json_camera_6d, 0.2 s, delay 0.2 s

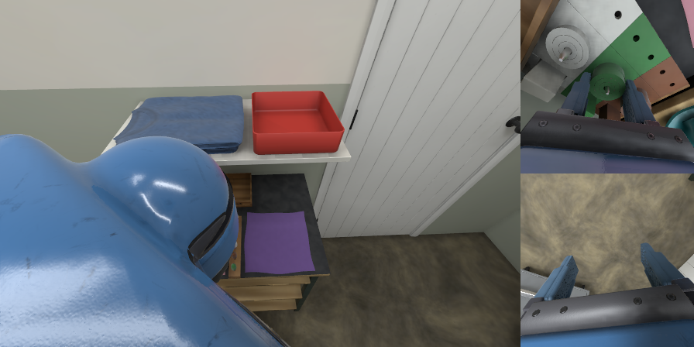R 627 610 500, 0 70 72, -62 -56 55, 94. L -322 62 951, -11 58 81, -80 43 -42, 49. Head 52 46. Camera 776, 0 -70 -72
{"right": {"position": [0.627, 0.610, 0.500], "rotation": [-0.783, 0.445, -0.434, -0.622, -0.561, 0.546], "gripper": 0.094}, "left": {"position": [-0.322, 0.062, 0.951], "rotation": [0.592, 0.689, -0.418, -0.799, 0.432, -0.419], "gripper": 0.049}, "head": [0.899, 0.798]}

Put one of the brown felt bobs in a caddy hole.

{"right": {"position": [0.627, 0.610, 0.500], "rotation": [-0.783, 0.446, -0.435, -0.622, -0.561, 0.546], "gripper": 0.094}, "left": {"position": [-0.322, 0.062, 0.952], "rotation": [0.592, 0.688, -0.418, -0.798, 0.431, -0.420], "gripper": 0.060}, "head": [0.896, 0.800]}
